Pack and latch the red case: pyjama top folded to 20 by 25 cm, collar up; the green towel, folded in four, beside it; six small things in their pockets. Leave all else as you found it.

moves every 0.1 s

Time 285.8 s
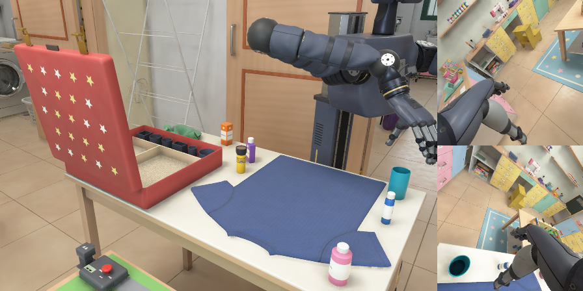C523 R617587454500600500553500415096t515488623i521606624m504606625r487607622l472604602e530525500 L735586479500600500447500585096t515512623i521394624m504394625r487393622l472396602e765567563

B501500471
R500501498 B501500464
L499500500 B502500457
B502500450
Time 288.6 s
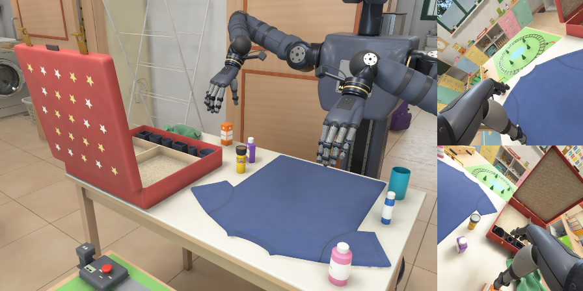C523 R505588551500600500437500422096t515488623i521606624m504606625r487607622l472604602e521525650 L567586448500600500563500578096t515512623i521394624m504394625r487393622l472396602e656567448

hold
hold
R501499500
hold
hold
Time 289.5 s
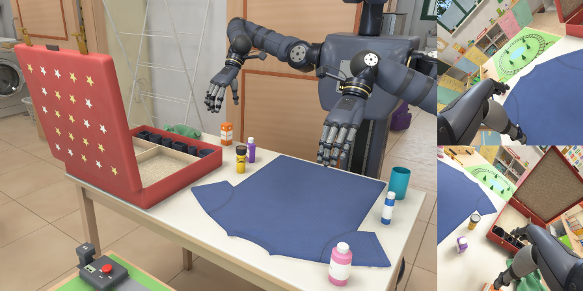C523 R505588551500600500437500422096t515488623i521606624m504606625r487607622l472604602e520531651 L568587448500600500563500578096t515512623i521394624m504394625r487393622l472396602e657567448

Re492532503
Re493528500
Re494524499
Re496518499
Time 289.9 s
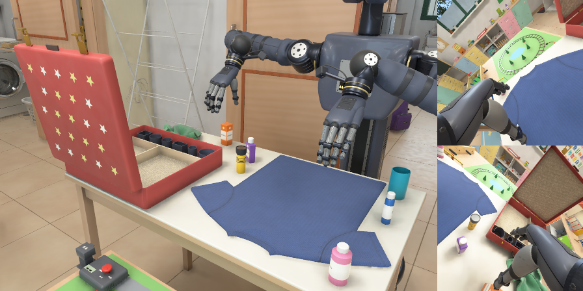C523 R505588551500600500437500422096t515488623i521606624m504606625r487607622l472604602e517543651 L568587448500600500563500578096t515512623i521394624m504394625r487393622l472396602e657567448

Re497513499
hold
Re498507499
hold
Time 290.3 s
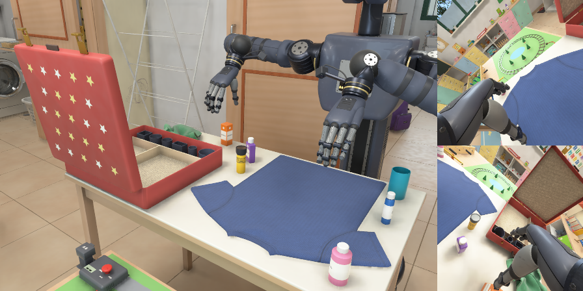C523 R505588551500600500437500422096t515488623i521606624m504606625r487607622l472604602e516548651 L568587448500600500563500578096t515512623i521394624m504394625r487393622l472396602e657567448

Re498507500
hold
hold
Re499505499 Le500500501
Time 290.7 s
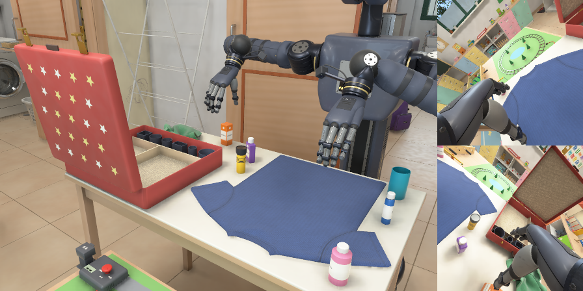C523 R505588551500600500437500422096t515488623i521606624m504606625r487607622l472604602e516549651 L568587448500600500563500578096t515512623i521394624m504394625r487393622l472396602e656568448

hold
hold
hold
Re499501500
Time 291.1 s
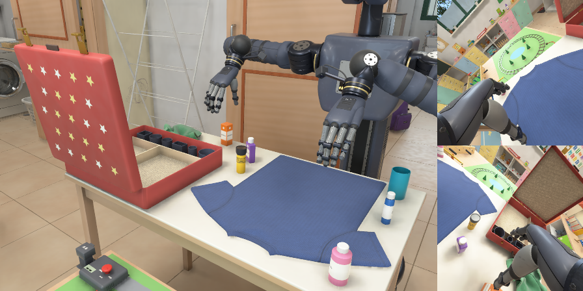C523 R505588551500600500437500422096t515488623i521606624m504606625r487607622l472604602e515551650 L568587448500600500563500578096t515512623i521394624m504394625r487393622l472396602e656568448

hold
R501500499t500503501i500497501m500497500r500497500l500498501e498501499 Lt500497501i500503501m500503500r500503500l500502501
R508500493500499500500t500511501i500489501m500488500r500488500l500491504e494504492 L502500498500499500500t500489501i500511501m500512500r500512500l500509504
R517500486500497500500t500512501i500489501m500488500r500488500e488505485 L503500495t500488501i500511501m500512500r500512500l500508504
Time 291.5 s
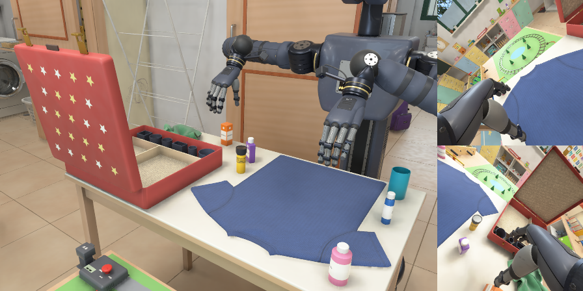C523 R508588549500600500438500421089t515495625i521598626m504599625r488599622l472599605e514551649 L568587448500600500562500578089t515505625i521402626m504401625r488401622l472401605e657568448

R526501479500496500500t500513500i500488500m500488500r500489500e483501475 L505501491500498500500t500487500i500512500m500512500r500512500e503498499
R532501473500495500500t500511500i500489500m500488500r500488500l501494503e479498467 L507502489500497500500t500489500i500511500m500512500r500512500l501507503e507500499
R538502469500494501500t500512500i500489500m500488500r500488500l501487503e476496458 L508503489500496500500t500488500i500511500m500512500r500512500l501513503
R540503467500493501500t500512500i500489500m500488500r500488500 L507503489500496500500t500488500i500511500m500512500r500512500
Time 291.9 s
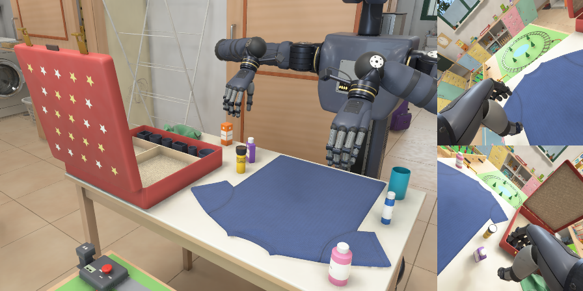C523 R521589538500600500445500417060t515509624i521584626m504584625r488585622l473587609e506552636 L571587443500600500558500581060t515491624i521416626m504416625r488415622l473413609e659568447

R537503469500494500500t500505500i500499500m500500499r500496500l500493501 L507503488500497500500t500495500i500504500m500505500r500505500l500508501
R536505472500494499500t501517498i500493499m500497499r500496500l500496500 L508505489500497500500t500497500i500505500m500505500r500505500l500505500
R536504473500494500500t500503500i500497500m500497500r500497500 L508505489500496500500t500501500i500501500m500501500
R536505473500494500500t501511499i500491499m500494500l500497500 L507505489500496500500t500492499i500505499m500503499r500502500l500502500
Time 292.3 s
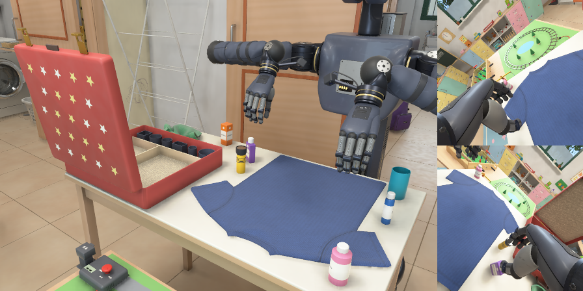C523 R537591526500600500452500412044t515520624i521578625m504580625r488579622l473581609e499551614 L574589438500600500554500584051t515487624i521421626m504421625r488422622l473420609e663568447

R535506472500494500500t499495501i500499501m500497501 L507505488500497500500t500499500i500502500m500501500
R535506472500494500500i500501500e498498446 L508506488500497500500t500491499i500505499m500503499
R536506473500494499500e504497445 L508506488500496500500t500501500i500499500m500500501
R536506474500495500500t500497500i500501500 L508506488500496500500i500499500
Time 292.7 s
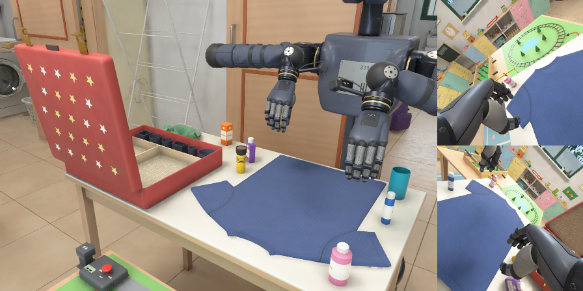C523 R552593514500600500460500408046t515517625i521578625m504578626r488578622l473580609e498551590 L577592433500600500549500587043t515481624i521424625m504423625r488422622l473420609e666569447

R537507475500497500500 L509507488500496500500
R538507476 L509508488500496500500
R540507480 L509508487500496500500
R541508483499501500500e524501448 L509509487500496500500
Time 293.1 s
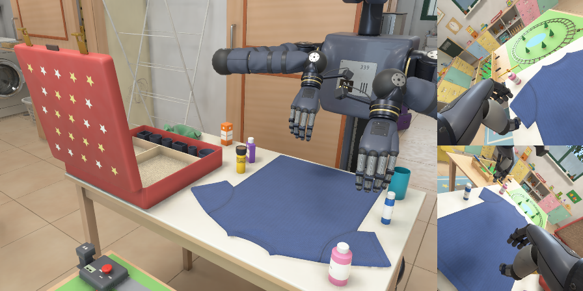C523 R569597504500600501461500408047t515516624i521578626m504578626r488578622l473580609e505552565 L581596428500600501544499590046t515483624i521423625m504422626r488422622l473420609e670571448

R541509486e526502452 L510510487499496500500
R542510488500501500500e531504453 L510511487499496500500
R542512489500502500500e532504456 L509513487500496500500
R542512489e534500460 L508514487500496500500
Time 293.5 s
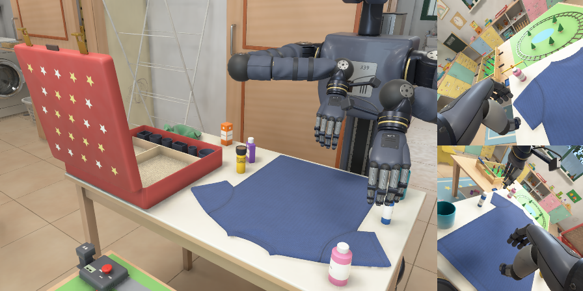C523 R588601499500600500459500409047t515516624i521578626m504578626r488578622l473580609e518553545 L585601422500600500539500592046t515483624i521423625m504422626r488422622l473420609e673572448

R541514489500501500500e536501463 L508515488500495500500
R540516488500501499500e537507468 L507517490500495500500e503503501
R538520487500502499500e536518473 L506521492500496500500
R534524486500503500500e537525477 L505524492500497500500
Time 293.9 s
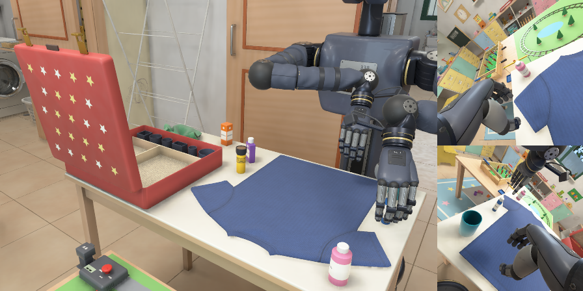C523 R605609494500600501457501410047t515516624i521578626m504578626r488578622l473580609e534557531 L588609417500600500533500595046t515483624i521423625m504422626r488422622l473420609e676574449

R530529486499504500500e533530483 L504530494500497500500
R526532487499504500500e530543491 L502533495
R519527491500503500500e523545498 L501527497499498500500
R512519495500502500500e514534502 L501518499
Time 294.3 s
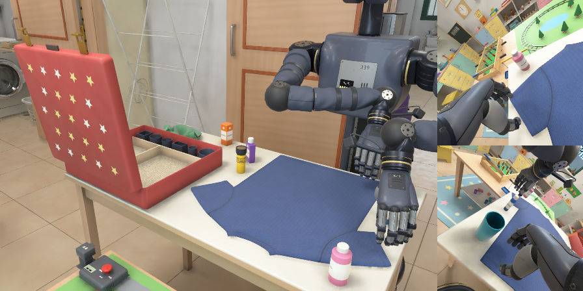C523 R615621489500600501452500412047t515516624i521578626m504578626r488578622l473580609e547573526 L589621415500600500529500596046t515483624i521423625m504422626r488422622l473420609e677579451

R505510498e507517502 L500509500
hold
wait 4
L500499501
hold
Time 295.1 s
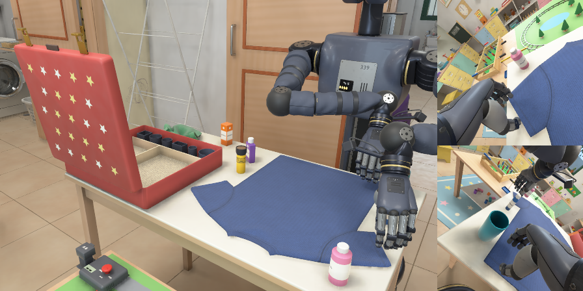C523 R616623488500600500452500412047t515516624i521578626m504578626r488578622l473580609e549577527 L589623416500600500529500596046t515483624i521423625m504422626r488422622l473420609e677580451

hold
R501502499500501500500 L500502500
R503504498500503500500 L500505500501499500500
R505506497500504499500 L499507500
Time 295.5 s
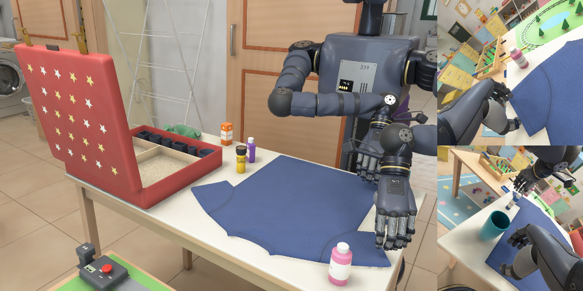C523 R616624488500600500449500414047t515516624i521578626m504578626r488578622l473580609e550578526 L589624415500600500529499596046t515483624i521423625m504422626r488422622l473420609e677580451

R505508496500504499500e509513501 L499508499500498501500
R505509496500503500500e510516502 L499509500
R505508497500503500500e510514502 L500509500500499500500
R504506498499503500500e508509501 L500506500500499500500
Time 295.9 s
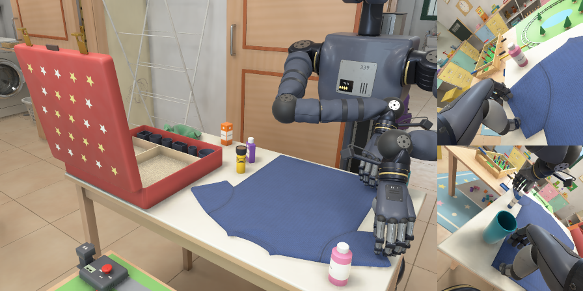C523 R619628486500600500445501417047t515516624i521578626m504578626r488578622l473580609e554583527 L589628415500600500527500596046t515483624i521423625m504422626r488422622l473420609e676582451

R503504498499502500500 L500504500
R502502499500501500500
hold
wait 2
L500501500
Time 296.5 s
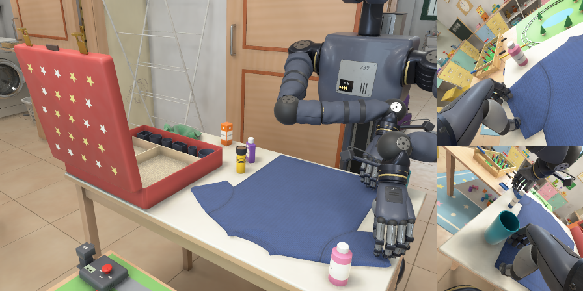C523 R619628486500600500444500417047t515516624i521578626m504578626r488578622l473580609e555585527 L589628415499600500526500597046t515483624i521423625m504422626r488422622l473420609e676582452

R499501500 L500502500
R499502500 L500503501
L499503501
R500501500 L499504500
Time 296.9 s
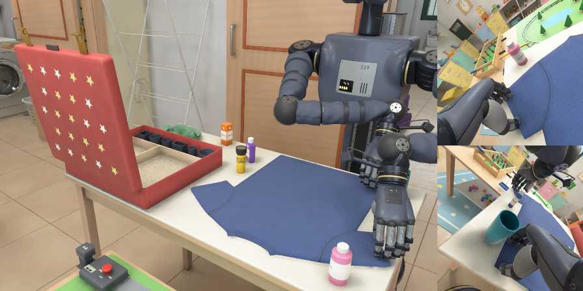C523 R619629486500600500444500417047t515516624i521578626m504578626r488578622l473580609e555585527 L589629415499600500526500597046t515483624i521423625m504422626r488422622l473420609e676583452

R500501500 L500504500m500500499
R500501500
R500501500 L500504500
hold
Lt500501501m500500501
hold
R500501500 Li500499501
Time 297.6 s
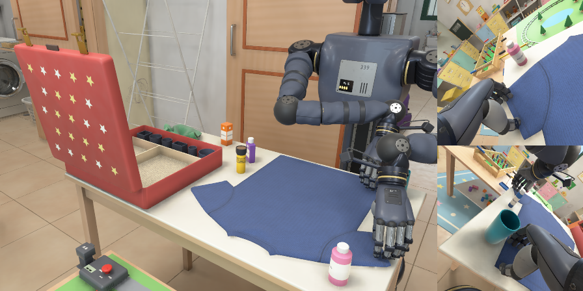C523 R619629486500600500444500417047t515516624i521578626m504578626r488578622l473580609e555585527 L589629415499600500526500597046t515484625i521423625m504423625r488422622l473420609e676583452

R500502500 L501505501
hold
R500503499m500499499 Li501499500m500499501
L500505500t500502500
hold
R500503500 Lm500499500
hold
Lt500502500
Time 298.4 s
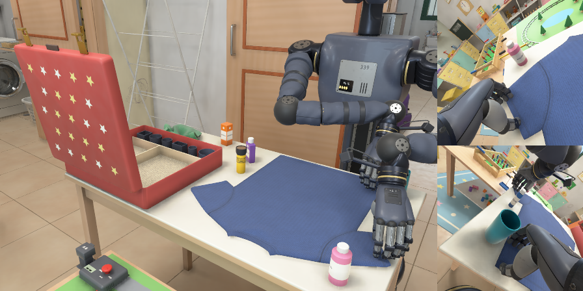C523 R619630486500600500444500417047t515516624i521578625m504578625r488578622l473580609e555585527 L589629415499600500526500597046t515484624i521422625m504422625r488422622l473420609e676583452

Rt501499500m500500501
hold
Ri500500499 Li500499499
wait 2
R499504499t501504500i500496500m500495500r500495500l500495500 L500505500t500496500i500504500m500505500r500505500l500505500
R498503498 L500505499t500495500
R498503498r500495500 L500505497i500504501r500505500
R498504497t500504500i500496500m500495500r500495500l500495500 L500506496t501495500i500504501m500505501r500505500l500505500
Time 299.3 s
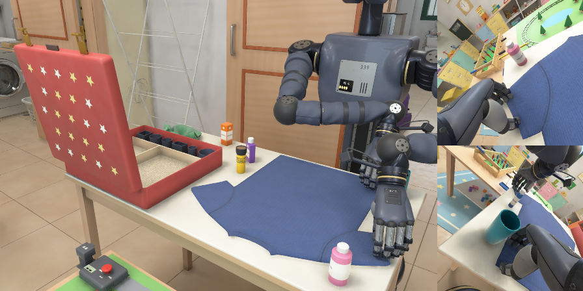C523 R619630486500600500444500417041t515518624i521574625m504574625r488574622l472576609e555585527 L589629415499600500526500597040t514482625i521426625m504427625r488426622l473424609e676583452

R497504496t500504500r500495500l500495500 L500505496t501495500i500504501r500505500l500505500
Ri500496500m500496500r500495500l500495500 L500505496i500505500m500504500r500505500
R497503497t500505500m500496500r500494500l500495500 L500506496t500495500i500506500m500505500r500505500l500505500
R497503497i500497500m500496500r500494500l500495500 L500505497t500494500i500506500m500505500r500505500l500505500
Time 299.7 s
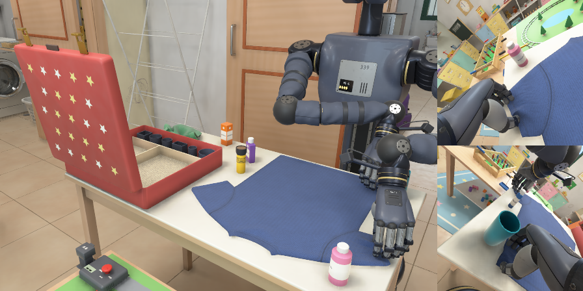C523 R618630485501600500444500417036t515519624i521570625m504570625r488567622l472570609e554585527 L588629413499600500526500596032t515479625i521432626m504432625r488432622l473429609e675583452

R497504496t500505500i500497500m500496500r500494500l500495500 L500505497i500506500m500505500r500505500l500505500
R497504496t500506500i500497501m500496501r500494500l500495500 L500506496t500493500i500506500m500505500r500505500l500505500
R497503497i500497501m500496501r500494500l500495500 L500506496t500493500i500506500m500505500r500505500l500505500
R497504496t501507500i500496501m500496501r500494500l500495500 L500505496t500492499i500506499m500505500r500505500l500505500
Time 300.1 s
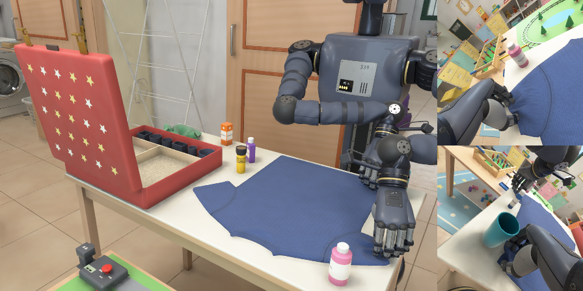C523 R618629484501600500444500417028t514523625i521566626m504565625r488560622l472564609e554585527 L588629412499600500526500596021t515475625i521439626m504438625r488438622l472436609e675583452

R497504496t501506500i500494500m500495500r500494500l500495500 L500506496t500492499i500506499m500505500r500505500l500505500
R497504497t501507500i500494500m500495500r500494500l500494500 L500506496t500492499i500506500m500505500r500505500l500505500
R497504497t501507500i500494500m500495500r500494500l500494500 L500505496t500498499m500505500r500505500l500505500
R497504496t500507500i500494500m500495500r500494500l501494500 L500505496i500505500m500505500r500505500l500505500
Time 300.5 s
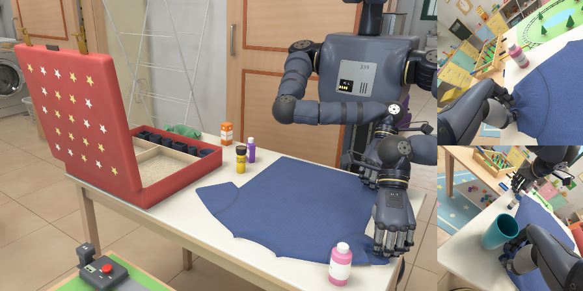C523 R617629483501600500444500417016t515528625i521559626m504560626r488553622l472557609e554585527 L588629411499600500526500597009t515470625i521446626m504445625r488444622l472442609e674583452

Rt500507500i500493500m500495500r500494499l501494500 L500505497i500506499m500505500r500506500l500505500
Rt500508500i500493500m500495500l500494500 L500505498m500504500r500506500l500505500
Rt500508499i500493499m500494500 Li500504499m500504500r500505500l500506500
Rt501509499i500493498m500494500 Li500503499m500504500
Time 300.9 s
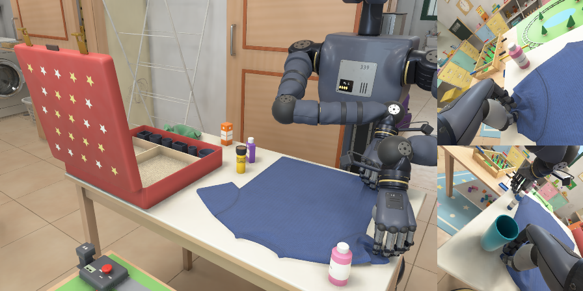C523 R617629482501600500444500417004t514534625i521552626m504554626r487547621l472550610e553585527 L588630411499600500526500597006t515472624i521451625m504450625r488451622l472448609e674583452

Rt501509499m500494499 Lt501490498m500501499
Rt501504499i500497499 Lt503475492i499509496m500504497
Rt502518494i499491497m501495498 Lt505462484i498516492m501507495
Rt504532485i498484493m501491495 Lt505462482i498518491
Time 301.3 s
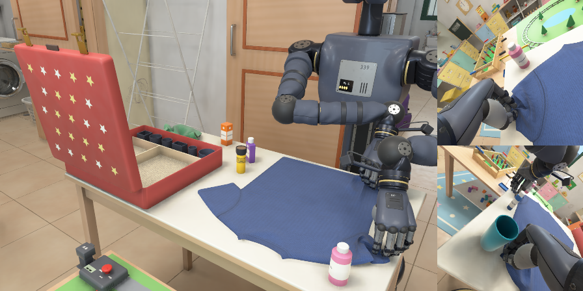C523 R617629482501600500444500417000t515538625i521548625m504551626r487547621l472549609e553584527 L588630411499600500526500597001t515468624i521452624m504452624r488453622l472451609e674583452

Rt506541477i497479489m501488493 Lm501509496
Rt506539478 Lt505463482i498520490
Lt505462481m499510495
Rt507537479 Li498521489m498510495
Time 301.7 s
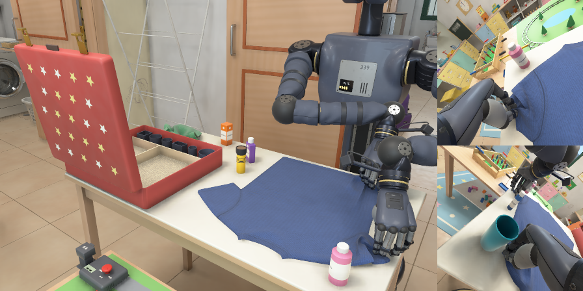C523 R617630482500600500444500417000t513542624i521545624m501551625r487547621l472549609e554585527 L588630411499600500526500597000t515467624i521452625m508452624r488453622l472451609e674583452

Lt505461481
Rt507537479m504487494 Lm499511495
Lt505460481
hold
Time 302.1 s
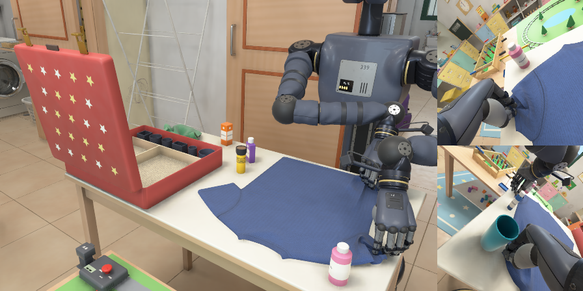C523 R617629482500600500444500417000t513542624i521546624m501552625r487547621l472549609e554584527 L588630411499600500526500597000t514463624i522451625m504459622r488453622l472451609e674583452

Rt507537479i497481490 Lt506463481i497523488
hold
R498502500 L500502499
R497500500500500500500 L499497499500501499500
R497497500 L498490500500503498500
R497494501499500499500 L496482502499505498500
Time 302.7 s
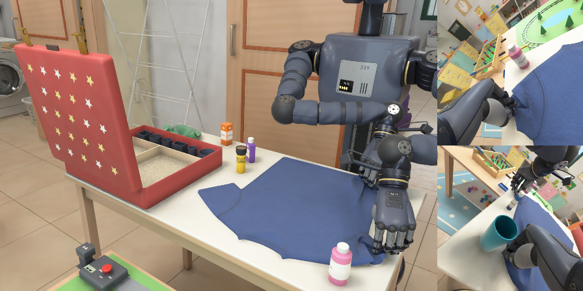C523 R616629482500600500444500417000t513543624i521546624m501552626r487547621l472549609e553584527 L587628411501600500528499596000t514462623i521450626m504459622r488453622l472451609e674582451

R498492503499499498500m504486493 L494478504499505498500
R497491503 L494479505499505498500
R497491502499499499500 L492481506499505498500
R497491503498499498500m501484492 L492482506499506497500
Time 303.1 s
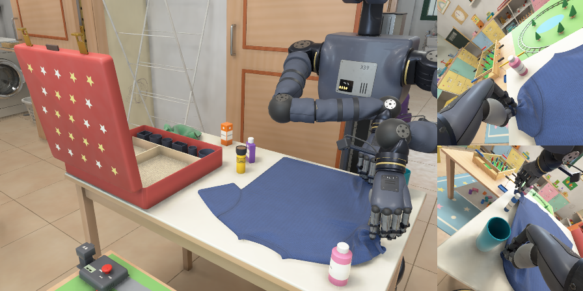C523 R615625483503600498445500416000t514543624i521547625m504553627r487547621l472549609e550583528 L585619413503600499535500594000t514462623i521449626m504459622r488453622l472451609e672579450

R496492504i497479489 L491482507499506497500
R496492504499499498500 L489483508498506497500
R496493504499499497500t505537479 L488484509498506497500
R496493504498499497500 L488485510499505496500
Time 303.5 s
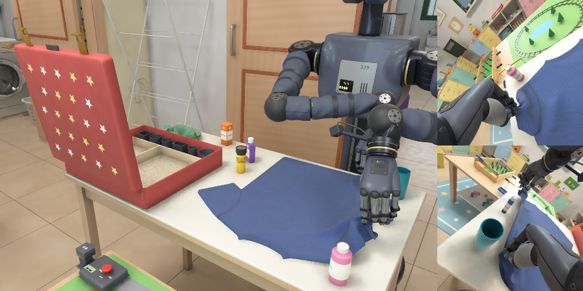C523 R613622484506600496446500416000t516542624i522548625m507553627r487547621l472549609e547583530 L580612416508600496544500590000t514462623i521449626m504459622r488453622l472451609e667576449

R496495504 L489488509499504497500
R497496503499500499500 L491492507499503498500
R499498502 L495495503500502499500
L498498501500501500500
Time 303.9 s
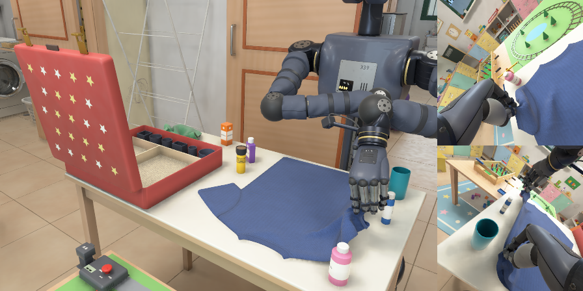C523 R612620485508600494447500415000t516542624i522548625m507553627r487547621l472549609e545583531 L577608419511599494548500588000t514462623i521449626m504459622r488453622l472451609e663574449

R500500500
hold
hold
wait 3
R498498502500500499500 L496496503499501499500e496495499
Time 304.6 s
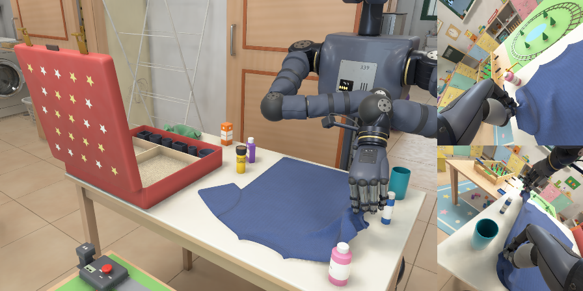C523 R612620485508600494446500416000t516542624i522548625m507553627r487547621l472549609e545583531 L577608419511599494548500588000t514462623i521449626m504459622r488453622l472451609e663574449

R496496504499500498500 L492492507499503498500e491493499
R494494506498500497500 L487489511498504497500e485494500
R493494507498500497500 L484489513498505496500e483492500
R492494508498500496500 L483490514498505496500i497525487e481493501
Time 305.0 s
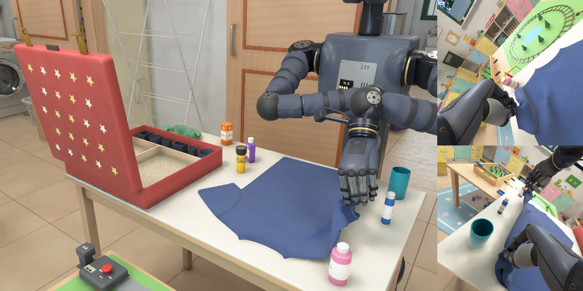C523 R610618487512599492447500415000t516542624i522548625m507553627r487547621l472549609e541583533 L572604423515599491553500585000t514462623i521449626m504459622r488453622l472451609e658571448

R491495508498500496500 L482491514497505496500e480494502
R491496508498500496500 L481494515497506496500
R492498508498499496500 L481496515497506496500
R492500508498499497500e486499510 L481501515497506496500
